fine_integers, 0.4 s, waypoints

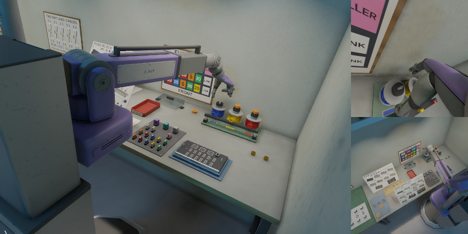R 765 -222 162, 0 0 -100, 78 -62 0, 92, tips 15 -6 122, 24 100 120, 7 102 123, -9 32 78, -18 32 70. Base. Camera -396 -541 656, 77 40 -49, 50 -86 10
76527,-22174,16230,28282,13656,-42,9234,1503,-635,12205,2383,10045,12015,681,10151,12277,-859,3157,7845,-1831,3239,7009,0,0,0

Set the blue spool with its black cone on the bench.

76583,-22036,7291,28252,13672,-66,9310,1515,-696,12188,2382,10071,12039,680,10168,12276,-872,3088,7738,-1792,3274,6973,-6,6,1
